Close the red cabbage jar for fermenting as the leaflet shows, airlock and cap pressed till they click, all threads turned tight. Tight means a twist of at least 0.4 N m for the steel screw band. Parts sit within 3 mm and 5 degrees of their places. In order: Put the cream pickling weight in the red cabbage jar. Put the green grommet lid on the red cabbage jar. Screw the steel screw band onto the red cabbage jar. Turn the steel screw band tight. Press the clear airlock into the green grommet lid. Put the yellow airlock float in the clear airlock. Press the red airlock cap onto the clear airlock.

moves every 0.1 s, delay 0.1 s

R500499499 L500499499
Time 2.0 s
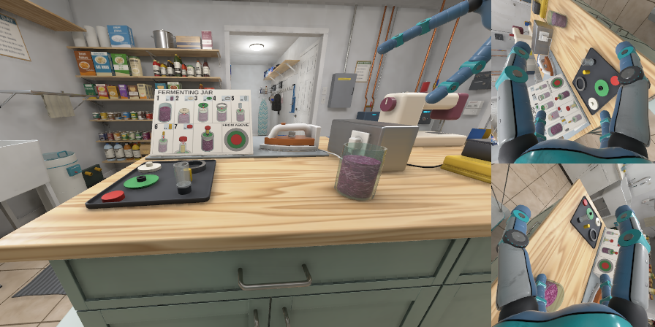C520 R556483308416554505494481598126t500427623i572500623m500572623r428500623e638499262 L410475306580553528503543410126t500573623i573500623m500427623r427500623e367502246 E494519

R500496499e497502502 L500496499
R500489499e493500505 L500489499e497487496
R500482499e492495506 L500482499e496479494
R500480499e492492506 L500480499e496477494
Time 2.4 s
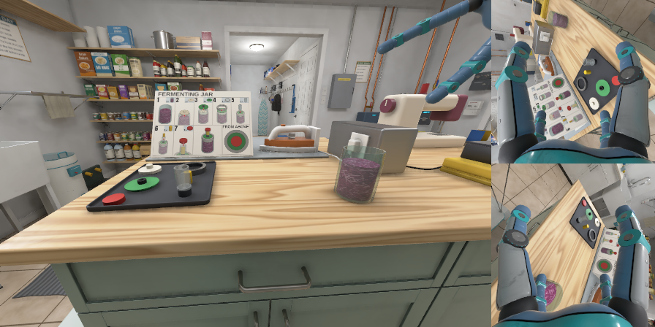C520 R556483308416554505494481598126t500427623i572500623m500572623r428500623e637502263 L410475306580553528503543410126t500573623i573500623m500427623r427500623e367503245 E494519

R500484499e493495505 L500484499e497482496
Re494500504 Le498491497
hold
hold
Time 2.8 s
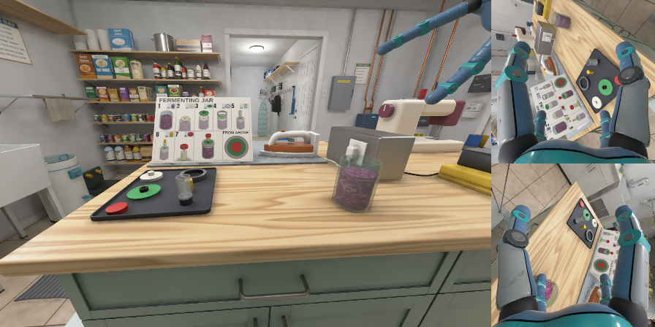C520 R556484308416554505494481598126t500427623i572500623m500572623r428500623e634506266 L410475306580553528503543410126t500573623i573500623m500427623r427500623e365501243 E494519

hold
hold
B499500499
B493500493
B481500482
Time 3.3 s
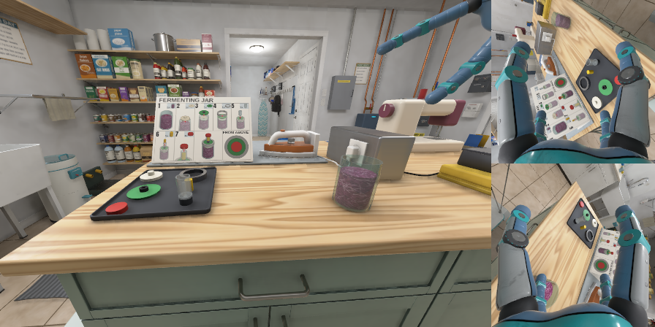C520 R556483308416554505494481598126t500427623i572500623m500572623r428500623e634506266 L410475306580553528503543410126t500573623i573500623m500427623r427500623e365500243 E494519

B468501468
R502497493 L502496494 B456501456
B447500447
B441499439
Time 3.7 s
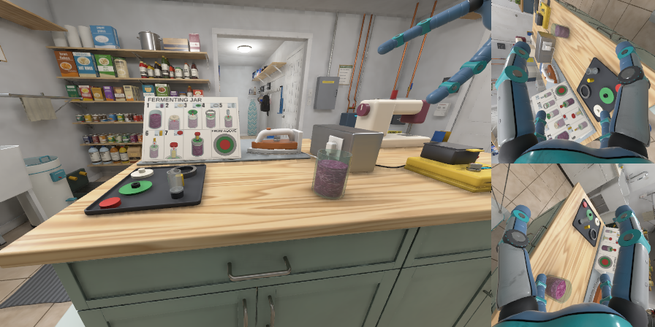C520 R556483307416554505494481598126t500427623i572500623m500572623r428500623e634506265 L410475306580553528503543410126t500573623i573500623m500427623r427500623e365500243 E494519

R500499500 B439499431
L501499500 B440499426
B446498428
B453498431
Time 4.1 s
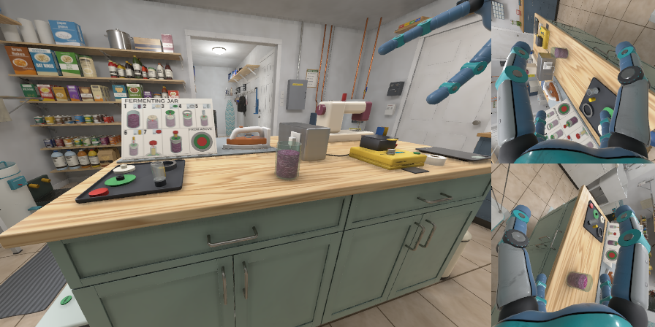C520 R556483308416554505494481598126t500427623i572500623m500572623r428500623e634506266 L410475306580553528503543410126t500573623i573500623m500427623r427500623e365501244 E494519

B464498439
L499500501 B476497452
B491496465
L499500502 B506496472
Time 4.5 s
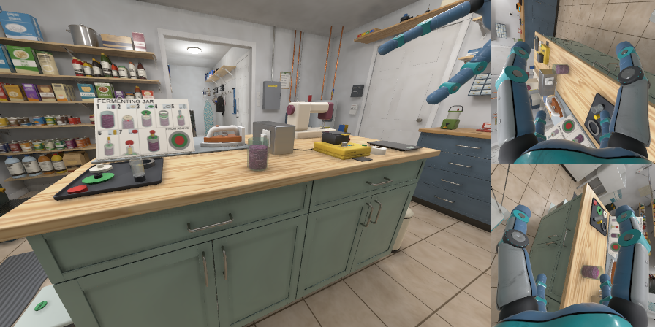C520 R556483308416554505494481598126t500427623i572500623m500572623r428500623e634506266 L410475306580553528503543410126t500573623i573500623m500427623r427500623e365501244 E494519

R500500504 B520496475
B533497474
B545497472
B554497464
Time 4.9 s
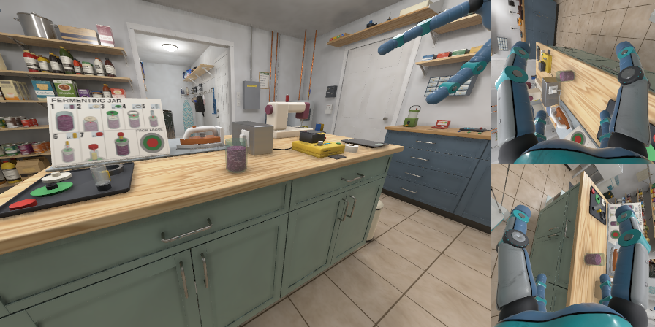C520 R556483308416554505494481598126t500427623i572500623m500572623r428500623e634506266 L410475306580553528503543410126t500573623i573500623m500427623r427500623e365501244 E494519

B560496455
B562495451
B562495454
B560494462
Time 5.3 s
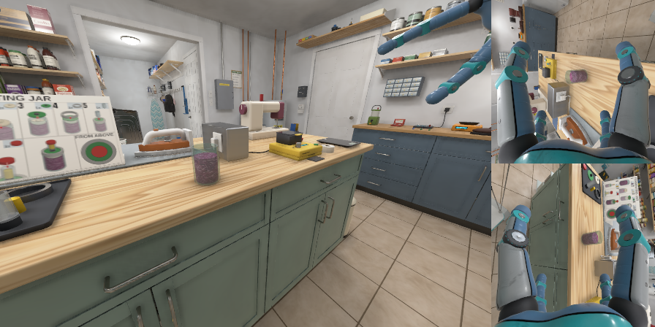C520 R556483308416554505494481598126t500427623i572500623m500572623r428500623e634506266 L410475306580553528503543410126t500573623i573500623m500427623r427500623e365501243 E494519

B552493470
B543492481
R500498496 L499497495 B532491496
L499497495 B519490508
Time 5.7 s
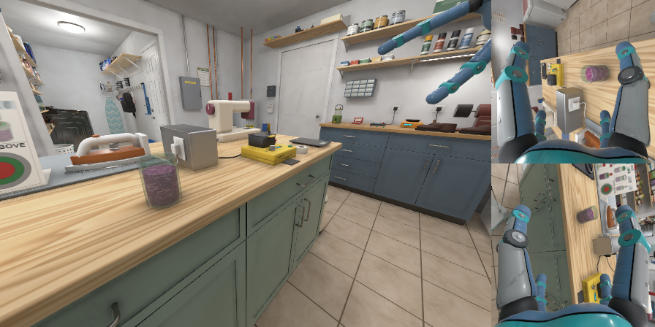C520 R556484308416554505494482598126t500427623i572500623m500572623r428500623e634505265 L410475306580553527503542409126t500573623i573500623m500427623r427500623e365500243 E494519

hold
hold
hold
hold
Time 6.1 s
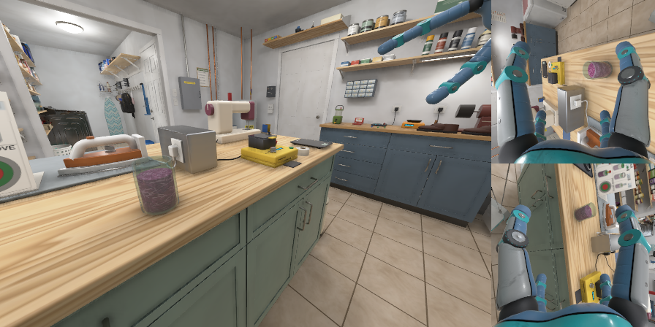C520 R556483308416554505494481598126t500427623i572500623m500572623r428500623e634506266 L409475306580553528503543410126t500573623i573500623m500427623r427500623e365500243 E494519

R500499501
hold
hold
hold
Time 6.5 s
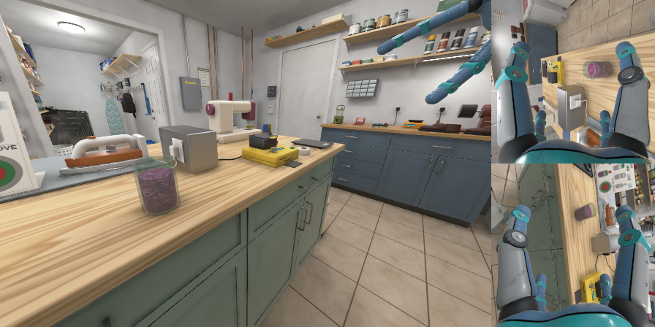C520 R556483308416554505494481598126t500427623i572500623m500572623r428500623e634506266 L410475306580553528503543410126t500573623i573500623m500427623r427500623e365500243 E494519

hold
B500500500 E502500
E518500
E547500
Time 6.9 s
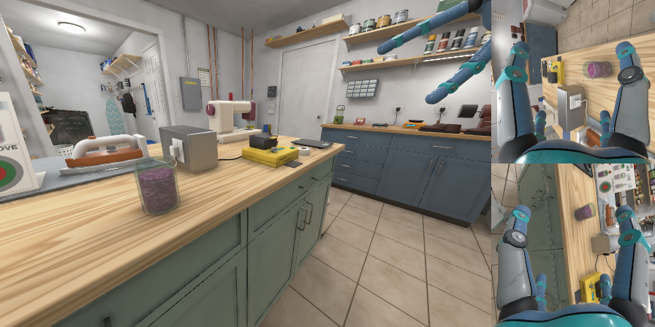C520 R556483308416554505494481598126t500427623i572500623m500572623r428500623e634506265 L410475306580553528503543410126t500573623i573500623m500427623r427500623e365500243 E494519

E581500
E610500
E625500
E623500
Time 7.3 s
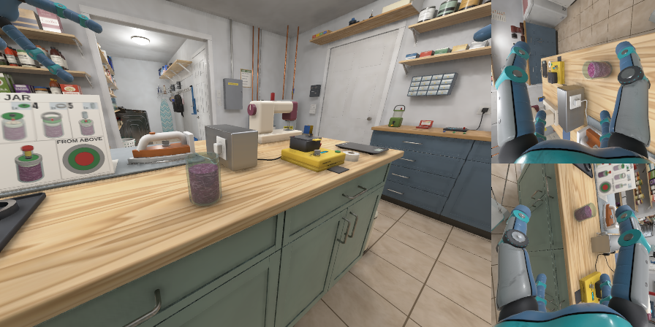C520 R576483289421554528522481596126t500427623i572500623m500572623r428500623e639506227 L435475329585553504478543412126t500573623i573500623m500427623r427500623e375500281 E510519

E604500
E571500
hold
hold
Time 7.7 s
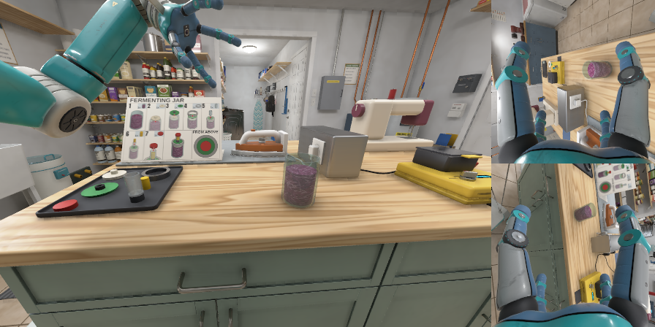C520 R596483249442554561563481576126t500427623i572500623m500572623r428500623e624506165 L488475348577553465440543432126t500573623i573500623m500427623r427500623e413500332 E537519

hold
hold
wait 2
L499499500500499500500t500499500i499500500m500501500r501500500
L496502505500496502500t500491500i491500500m500509500r509500500
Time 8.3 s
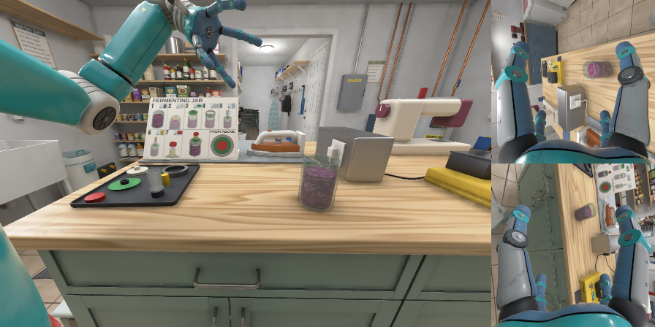C520 R597483243446554564567481572126t500427623i572500623m500572623r428500623e621506158 L495475348575553461437543435126t500573623i573500623m500427623r427500623e419500337 E540519

L492506510500492504500t500488500i488500500m500512500r512500500
L487509515499487506500t500489500i489500500m500511500r511500500
L484512519499484508500t500491500i489500500m500511500r511500500
L483513520499484508500t500494500i489500500m500511500r511500500
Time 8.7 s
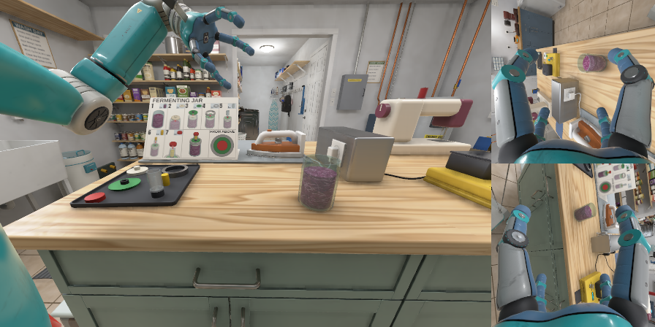C520 R597483243446554564567481572126t500427623i572500623m500572623r428500623e621506158 L492478353576557470442539428110t500562623i562500623m500438623r438500623e415500336 E540519

L483512520500484508500t500495500i489500500m500511500r511500500
L483512519500483508500t500495500i489500500m500511500r511500500
L482512517500483508500t500494500i489500500m500511500r511500500
L481512516499483508500t500493500i489500500m500511500r511500500
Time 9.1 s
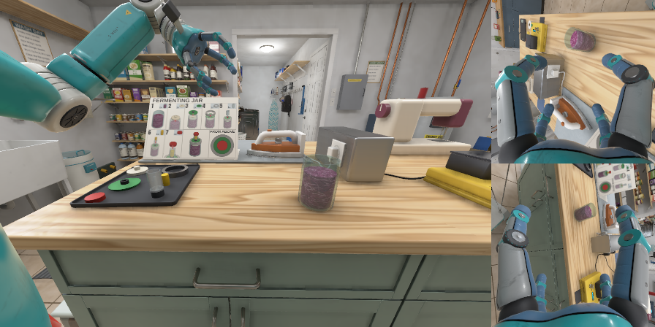C520 R597483243446554564567481572126t500427623i572500623m500572623r428500623e621506158 L485484362574566488458532415091t500555624i550500623m500450623r450500623e406498333 E540519

L480512517499483509500t500492500i488500500m500512500r512500500
L479512516499484509500t500491500i488500500m500512500r512500500
L479512514500484508500t500491500i488500500m500512500r512500500
L477513514500483508500t500489500i489500500m500511500r511500500
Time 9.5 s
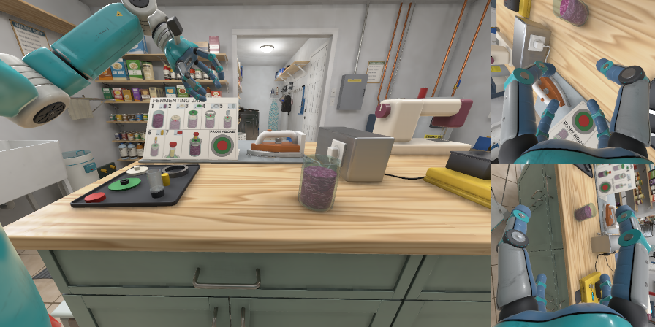C520 R597483243446554564567481572126t500427623i572500623m500572623r428500623e621506158 L476490369566575504476526407069t500546624i537500624m500463624r463500624e399495329 E540519

L474513514499483508500t500488500i494500500m500506500r506500500
L472513513499484508500t500487500i495500500m500505500r505500500
L471514512499484509500t500496499i493500498m500507498r507500498e488499491
L469515511500483509500t500487495i479500491m500521491r521500491
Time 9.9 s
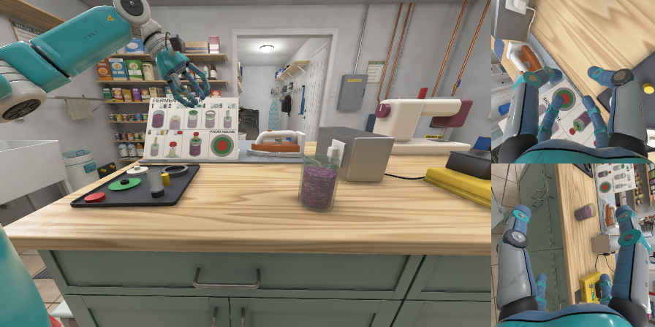C520 R597483243446554564567481572126t500427623i572500623m500572623r428500623e621506158 L465496376554582518497524403046t500532624i528500624m500472624r472500624e393493325 E540519

L467515511500483508500t500496499i495500499m500505499r505500499
L467514509499484508500t500488496i488500495m500512495r512500495
L467514507499484508500t500502502i511500504m500489504r489500504
L467514506499483509500
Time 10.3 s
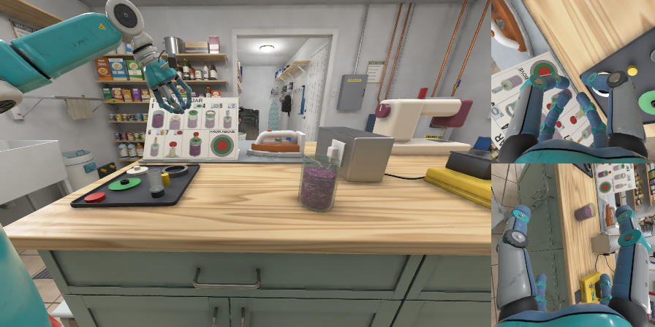C520 R597483243446554564567481572126t500427623i572500623m500572623r428500623e621506158 L451503381538588529518523404026t500523621i516500620m500484620r484500620e387493321 E540519

L467513505499483509500
L465513503500483508500
L464514502500484508500
L462515501499484509500e492505490
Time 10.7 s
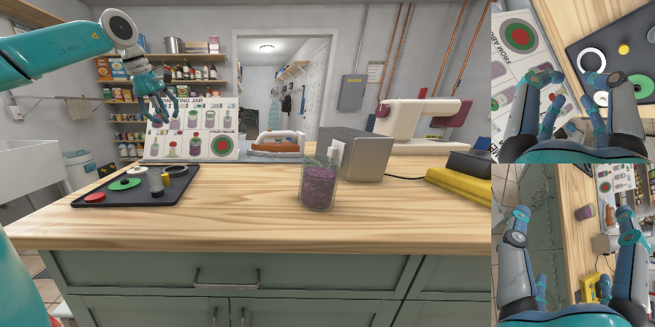C520 R597483243446554564567481572126t500427623i572500623m500572623r428500623e621506158 L436509383519592535538526411037t500526623i525500623m500475623r475500623e382492316 E540519

L461514502499483509500
L462514504498484508500
L463514506496487506500
L462516510491492503500
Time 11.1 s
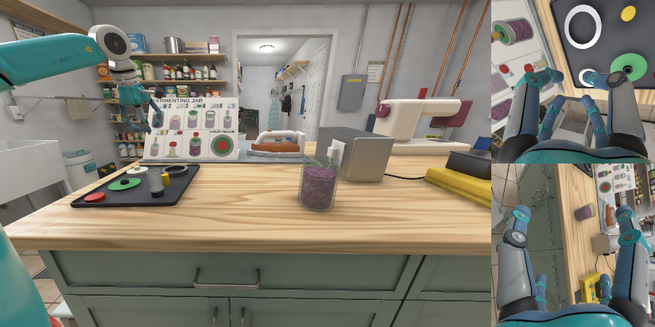C520 R597483243446554564567481572126t500427623i572500623m500572623r428500623e621506158 L419516384499594535555530422038t500526623i526500623m500474623r474500623e379493312 E540519

L462519513485497499500
L468525514482500497500
L476530512483500496500
L486529507486500497500
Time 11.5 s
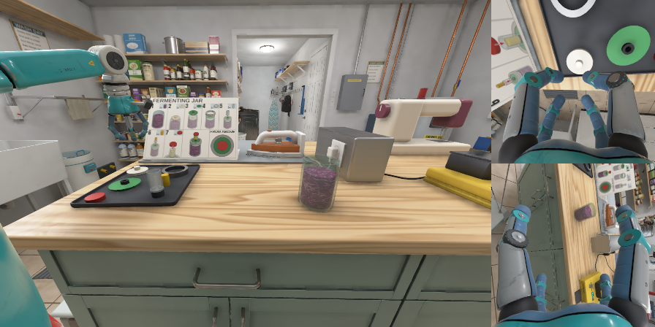C520 R597483243446554564567481572126t500427623i572500623m500572623r428500623e621506158 L404525389497599516560515422038t500526623i526500623m500474623r474500623e381490315 E540519

L494525503490500498500
L498515501495500499500
hold
hold
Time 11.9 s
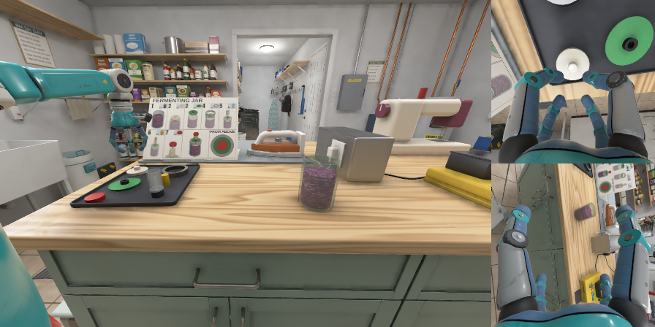C520 R597483243446554564567481572126t500427623i572500623m500572623r428500623e621506158 L400536391500600500561500421038t500526623i526500623m500474623r474500623e387492320 E540519

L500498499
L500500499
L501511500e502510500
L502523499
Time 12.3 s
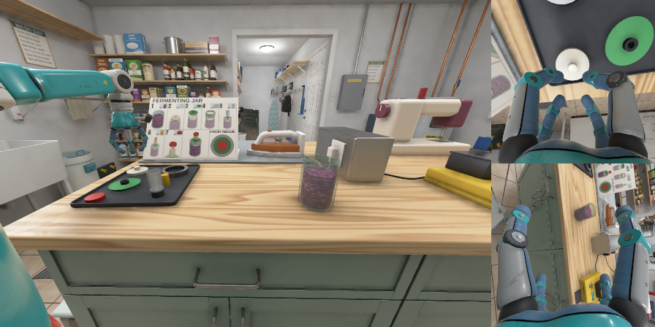C520 R597483243446554564567481572126t500427623i572500623m500572623r428500623e621506158 L400536391500600500561500421038t500526623i526500623m500474623r474500623e387492320 E540519

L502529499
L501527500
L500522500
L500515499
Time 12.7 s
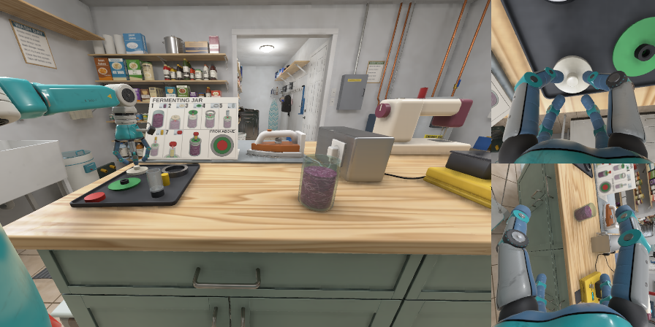C520 R597483243446554564567481572126t500427623i572500623m500572623r428500623e621505158 L400547391500600500561500421038t500526623i526500623m500474623r474500623e388498319 E540519

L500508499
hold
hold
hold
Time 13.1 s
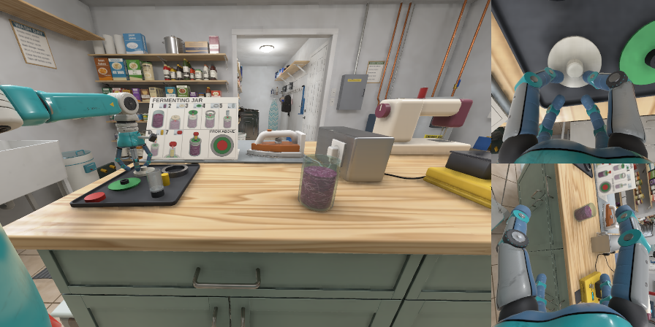C520 R597483243446554564567481572126t500427623i572500623m500572623r428500623e621505158 L401552391500600500561500421038t500526623i526500623m500474623r474500623e388500319 E540519

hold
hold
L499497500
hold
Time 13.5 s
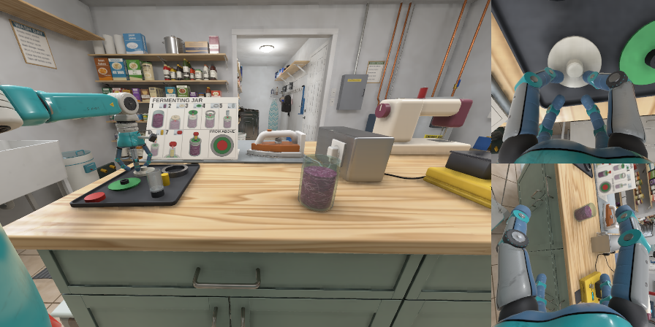C520 R597483243446554564567481572126t500427623i572500623m500572623r428500623e621505158 L401552391500600500561500421038t500526623i526500623m500474623r474500623e388500319 E540519

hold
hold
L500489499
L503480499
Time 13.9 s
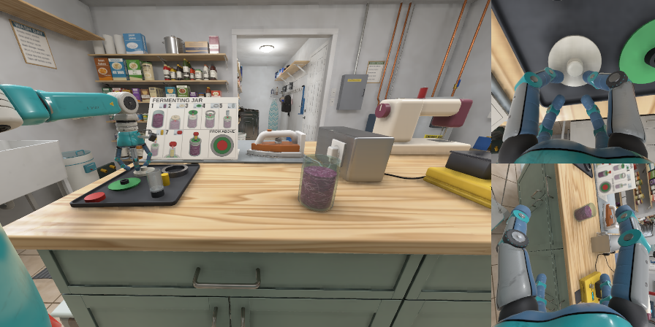C520 R597483243446554564567481572126t500427623i572500623m500572623r428500623e621505158 L400552391500600500561500421038t500526623i526500623m500474623r474500623e388500319 E540519

L513482496
L522490494e502503501
L517503496
L508513498
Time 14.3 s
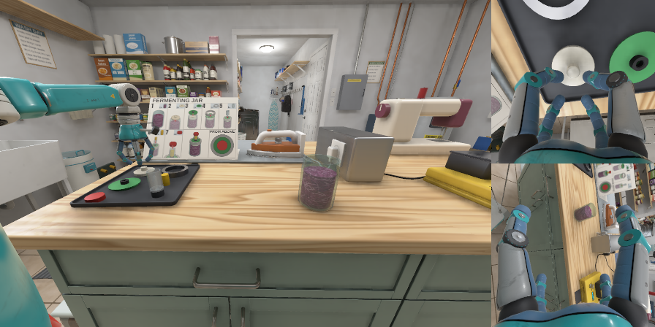C520 R597483243446554564567481572126t500427623i572500623m500572623r428500623e621506158 L406546389500600500561500421038t500526623i526500623m500474623r474500623e388499319 E540519

L502515499
L500512499
L500506500
hold
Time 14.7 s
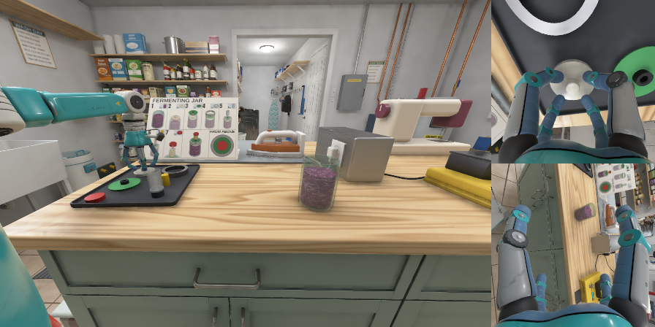C520 R597483243446554564567481572126t500427623i572500623m500572623r428500623e621506158 L408552389500600500561500421038t500526623i526500623m500474623r474500623e389502319 E540519

L500499500
hold
Lt500496500i496500500m500504500r504500500
hold
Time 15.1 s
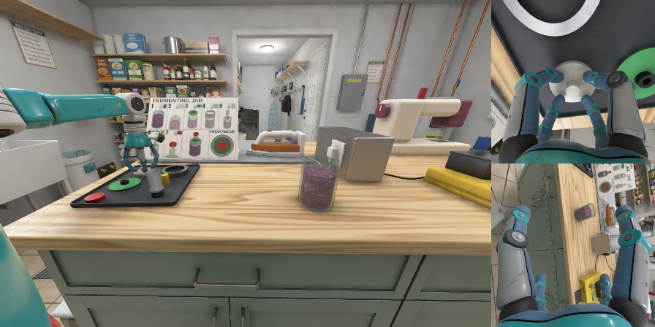C520 R597483243446554564567481572126t500427623i572500623m500572623r428500623e621506158 L408552389500600500561500421038t500526623i526500623m500474623r474500623e389502319 E540519

Lt500496500i495500500m500505500r505500500
Lt500496500i495500500m500505500r505500500
Lt500496500i495500500m500505500r505500500
Lt500496500i495500500m500505500r505500500
